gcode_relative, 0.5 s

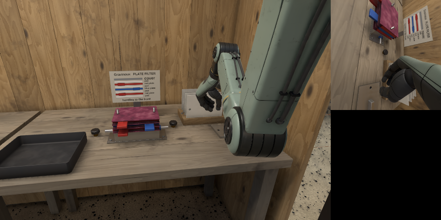R 216 -502 971, -38 -37 -85, 91 -30 -28, 14, tips 20 39 148, 27 72 149, 5 73 149, -16 75 145. Base. Camera 158 280 1261, 32 -87 -37, -94 -35 0

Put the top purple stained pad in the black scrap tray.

G91 G1 X61.6 Y62.2 Z14.4 A0.3 B15.7 C31.5 S17.5
M100 (thumb) -1.0 -5.4 1.9
M100 (index) 0.0 4.7 0.8
M100 (middle) 0.0 1.6 0.3
